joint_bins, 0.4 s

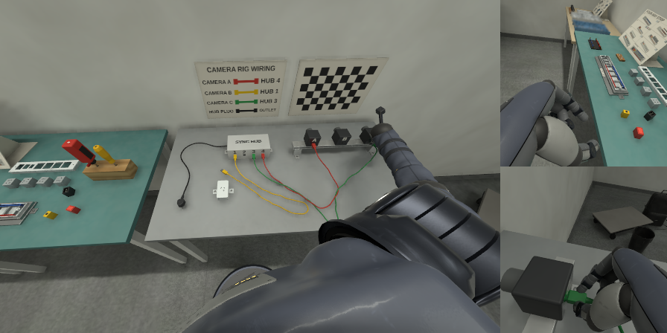R joints -3 57 18 58 12 -57 110, 357 -850 105, 42 -27 -86, -51 -86 3, 2, tips 11 34 123, 16 58 126, 6 45 63, -10 43 56, -22 42 51. L joints 2 116 -50 128 -6 -46 -167, 429 518 255, 70 -19 -68, -26 -97 0, 16, tips 15 -25 124, 15 -69 126, 6 -43 74, -10 -41 66, -21 -39 60. Torso joints 841. Base. Head -27 53. Camera 117 -35 693, 53 -27 -80, -46 -89 0

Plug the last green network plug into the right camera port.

133 128 125 125 127 129 127 20 125 106 136 124 151 138 128 128 128 128 128 128 128 128 128 128 128 129 128 129 128 127 41 128 128 128 128 128 128 128 128 128 128 128 128 128 128 128 128 128 128 128 128 128
